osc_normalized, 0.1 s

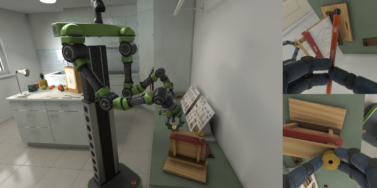R 650 60 1126, -7 21 -98, -81 -58 -6, 17, tips 0 -18 144, 12 15 146, -12 16 146. L 468 301 1193, 58 -43 -69, 10 88 -47, 0, tips 0 7 128, 12 -7 130, -12 -7 130. Base. Camera 1092 -660 1618, -67 67 -32, 72 70 -3

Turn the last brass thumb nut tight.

[0.000, 0.000, 0.000, 0.000, -0.001, 0.006, 0.97, 0.000, -0.008, 0.006, 0.000, 0.012, 0.006, 0.000, 0.012, 0.006, 0.000, 0.000, 0.000, 0.000, 0.000, 0.000, 1.00, 0.000, 0.000, 0.000, 0.000, 0.000, 0.000, 0.000, 0.000, 0.000, 0.000, 0.000, 0.000]
